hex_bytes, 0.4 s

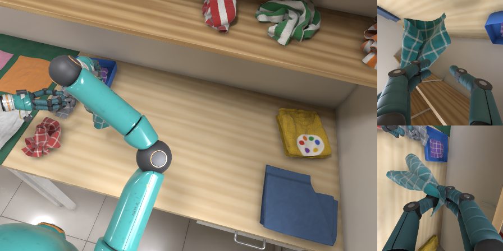R -266 643 591, -3 75 67, 6 -66 74, 0, tips 0 -3 145, 12 1 146, -12 3 147. L -432 798 612, 87 27 42, -49 29 82, 36, tips 0 27 146, 12 -26 147, -12 -26 146. Base. Camera 1842, 5 84 53, 100 -6 0

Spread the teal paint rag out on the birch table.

8308287E38147C87CDFFF8008008008008008008008008008F87D77A785E76098AB5E800800800800800800800800800800800800
